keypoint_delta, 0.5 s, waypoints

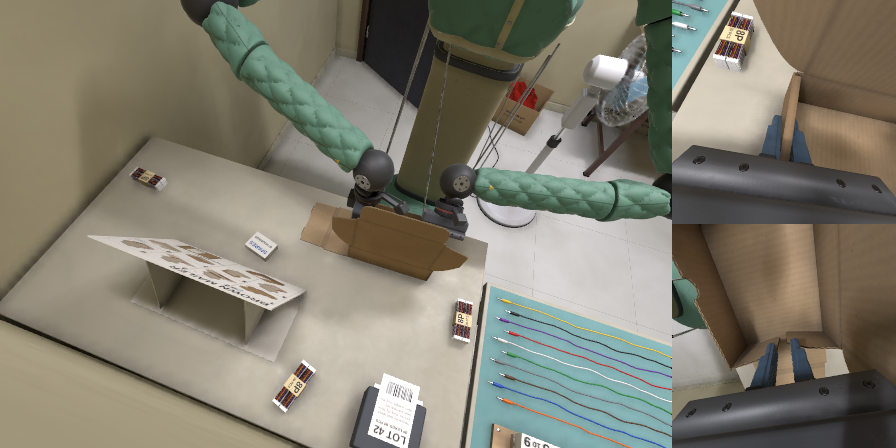R 110 774 493, 0 100 -1, -30 -1 -95, 19. L 292 813 417, -20 74 -64, -95 0 31, 9. Base. Camera 1641, 4 84 53, 100 -5 0

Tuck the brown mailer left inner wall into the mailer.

R499508501501500506498500497 L500516501482496500514495490 B500500500
